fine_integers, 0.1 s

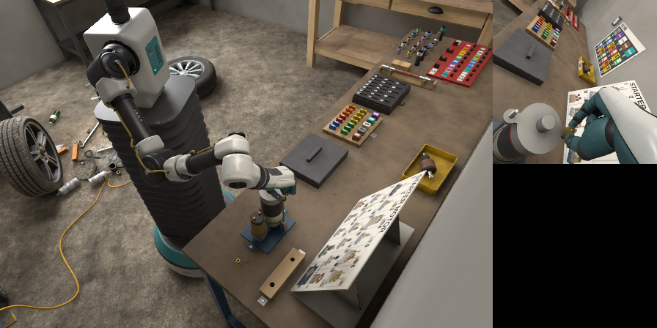R 577 -356 203, 17 0 -99, 68 72 12, 1, tips 14 34 124, 16 57 125, 6 44 68, -10 40 60, -21 40 54. Base. Camera 684 -927 970, -23 64 -73, 97 24 -10
57690,-35637,20336,11103,27677,1011,99,1395,3437,12384,1607,5704,12547,618,4369,6775,-964,3979,5974,-2094,3970,5392,0,0,0

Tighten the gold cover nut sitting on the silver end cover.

57671,-35688,20326,17362,24871,1162,0,1685,4790,11948,1898,4260,11972,616,4362,6562,-969,4035,5801,-2074,3988,5245,-8,-2,-3
